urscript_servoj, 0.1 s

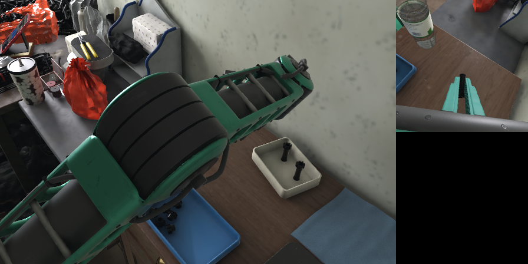R joints -25 46 33 80 -13 65 81, 622 501 63, -45 22 -86, 34 94 6, 13. Camera 636 -154 720, -7 71 -70, 99 10 0
servoj([-0.4311, 0.8074, 0.5803, 1.3963, -0.2290, 1.1397, 1.4151])
rq_move(229)

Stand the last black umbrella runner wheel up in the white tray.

servoj([-0.5206, 0.7179, 0.4495, 1.4118, -0.2000, 1.1081, 1.2905])
rq_move(255)
